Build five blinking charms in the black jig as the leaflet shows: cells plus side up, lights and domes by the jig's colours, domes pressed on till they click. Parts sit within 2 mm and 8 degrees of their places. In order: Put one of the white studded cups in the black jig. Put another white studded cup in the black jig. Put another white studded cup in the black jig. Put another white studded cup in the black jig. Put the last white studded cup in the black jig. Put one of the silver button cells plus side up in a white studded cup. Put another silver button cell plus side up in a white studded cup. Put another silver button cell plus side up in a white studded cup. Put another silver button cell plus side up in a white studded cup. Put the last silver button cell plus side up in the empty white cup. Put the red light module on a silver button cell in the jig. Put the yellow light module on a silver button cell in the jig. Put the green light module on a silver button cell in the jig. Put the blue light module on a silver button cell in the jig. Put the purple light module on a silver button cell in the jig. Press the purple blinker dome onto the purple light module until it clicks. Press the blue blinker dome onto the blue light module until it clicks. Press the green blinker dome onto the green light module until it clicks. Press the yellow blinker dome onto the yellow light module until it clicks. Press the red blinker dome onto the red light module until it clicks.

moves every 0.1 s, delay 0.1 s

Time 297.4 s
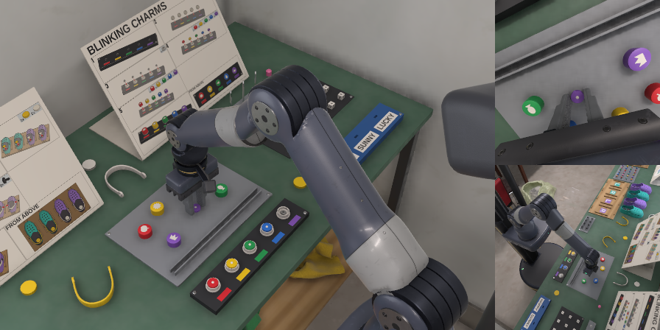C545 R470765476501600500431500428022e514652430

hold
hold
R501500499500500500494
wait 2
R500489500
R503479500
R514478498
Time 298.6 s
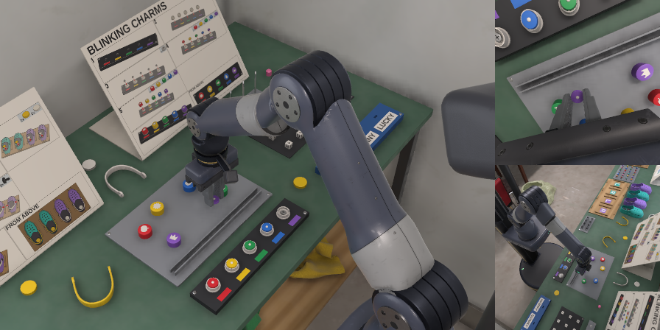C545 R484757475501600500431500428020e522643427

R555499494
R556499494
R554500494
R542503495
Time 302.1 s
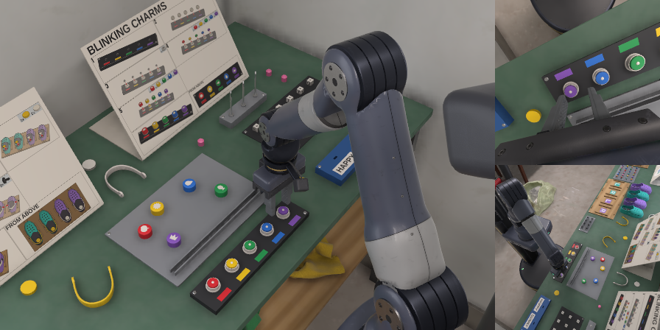C545 R514757470501600499426500432037e539633423

R455499485500514500500
R455500485500514500500
R456500485500515500500
R456499486500515501500
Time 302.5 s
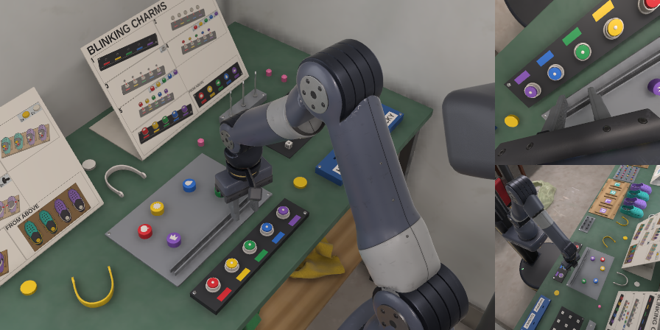C545 R495756464501600499414501450037e529635420

R456499486500514501500
R455500485500514501500
R456500485500514500500
R457501486500514500500
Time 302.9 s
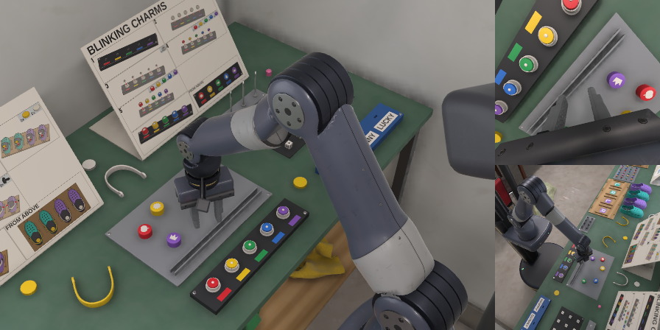C545 R475756458501600500405501470037e520639417

R468506490500512501500
R480511493500510501500
R490508497
hold
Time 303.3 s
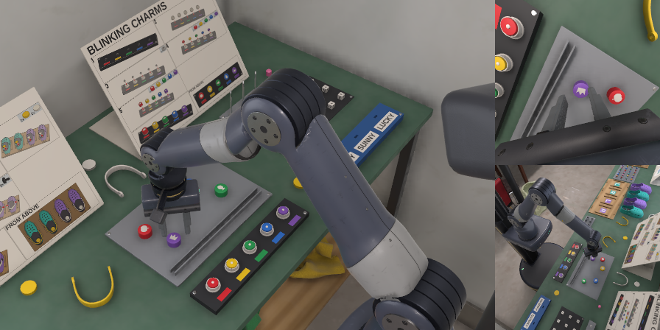C545 R460759453501600499401501488037e511644416

R501499500
hold
R501499500500500500500
hold
R501503500
R501511500500500501500
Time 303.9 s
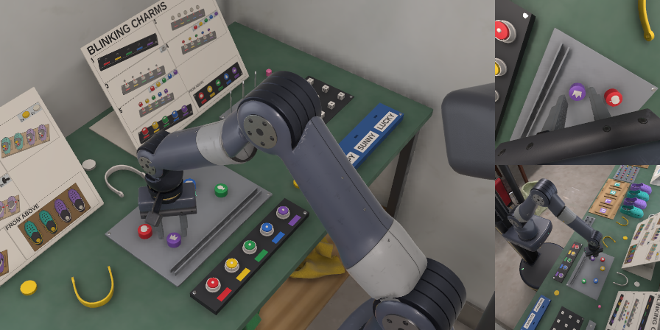C545 R459759453501600499401501489037e510645416

R501514500
R501511501
R501505500
R501501500
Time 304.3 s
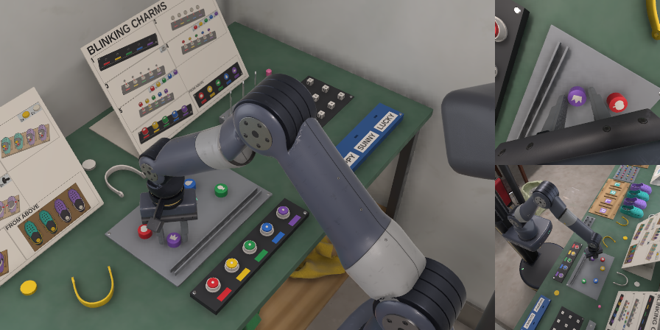C545 R459764453500600499401500489037e508647418

hold
R501499500500500500483
hold
hold
hold
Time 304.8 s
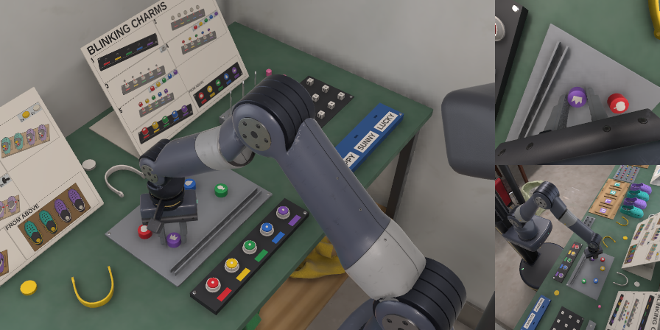C545 R459765453500600499401500489030e508648418

hold
hold
R501489500
R503479500500499501500
R511478503500492500500
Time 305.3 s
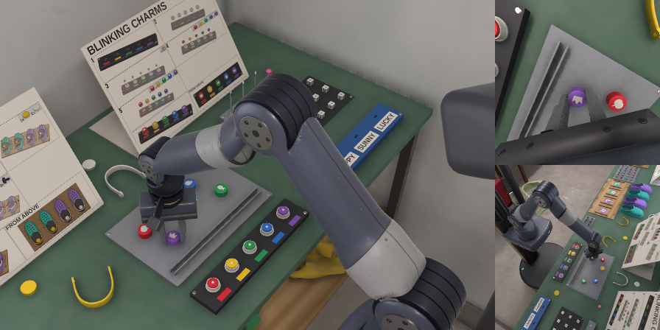C545 R459762453500600499401500489030e509647417

R522482506500484500500
R533490510500478500500
R541496512500474500500
R545499513500473500500
